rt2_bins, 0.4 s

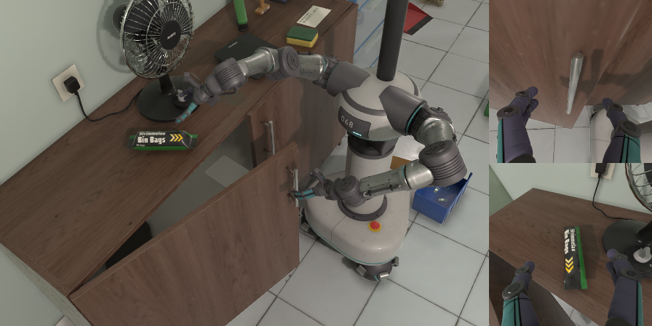R 506 -264 935, 54 -59 -60, -73 -68 0, 81, tips 0 -47 96, 8 45 97, -8 45 97. L 343 16 698, 8 -86 -51, -100 -10 0, 72, tips 0 42 96, 8 -41 97, -8 -41 96. Camera 938 554 1728, -39 -53 -75, -73 68 -10

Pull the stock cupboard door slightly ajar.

0 128 128 128 128 128 128 6 128 128 128 128 128 128 128 128 128 117 169 167 151 131 143 40 128 128 128 128 128 128 128 129 129
